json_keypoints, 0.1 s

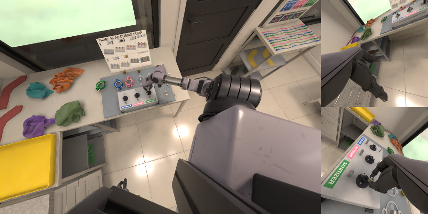R 422 -425 908, 1 2 -100, 91 41 2, 1, tips 15 34 124, 21 57 126, 5 44 64, -12 42 57, -28 40 52. L 250 240 1022, 0 0 -100, -94 34 0, 96, tips 15 12 123, 26 -105 124, 5 -106 125, -16 -106 122, -40 -102 103. Base. Camera 177 -49 1732, 10 -30 -95, -94 -33 0
{"right": {"points": [420.7, -426.6, 1027.8, 412.6, -429.1, 907.6, 432.1, -420.3, 908.0], "thumb": [14.7, 34.4, 124.1], "index": [21.3, 57.1, 125.8], "middle": [5.0, 44.5, 64.0], "ring": [-11.7, 42.3, 57.2], "little": [-27.6, 39.5, 51.8]}, "left": {"points": [250.1, 239.6, 1142.3, 195.3, 259.9, 1022.5, 304.3, 220.2, 1022.1], "thumb": [15.0, 12.0, 123.1], "index": [25.9, -105.4, 124.4], "middle": [5.0, -106.2, 125.3], "ring": [-16.1, -106.3, 121.7], "little": [-39.7, -102.0, 103.2]}, "base": [0.0, 0.0, 0.000]}

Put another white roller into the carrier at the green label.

{"right": {"points": [418.7, -428.3, 1022.5, 413.2, -429.0, 902.2, 432.0, -420.6, 903.1], "thumb": [16.8, 41.3, 122.1], "index": [20.3, 50.0, 123.4], "middle": [5.0, 44.5, 63.9], "ring": [-11.5, 41.8, 57.5], "little": [-27.3, 39.1, 52.1]}, "left": {"points": [250.0, 239.5, 1142.3, 195.2, 259.8, 1022.5, 304.2, 220.1, 1022.1]}}
